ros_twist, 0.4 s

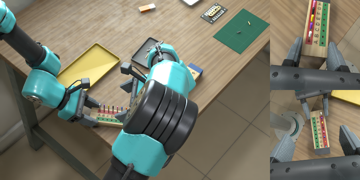R 588 -29 922, -32 63 -71, 90 44 0, 94. L 551 58 826, 37 -73 -57, -89 -45 -1, 50. Camera -20 -405 2002, 50 28 -82, 55 -83 5

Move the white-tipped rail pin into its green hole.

right_twist: {linear: {x: -0.011, y: 0.027, z: -0.038}, angular: {x: -0.01, y: 0.00, z: 0.02}}
right_gripper: {position: 0.094}
left_twist: {linear: {x: 0.000, y: 0.000, z: 0.000}, angular: {x: 0.00, y: 0.00, z: 0.00}}
left_gripper: {position: 0.040}
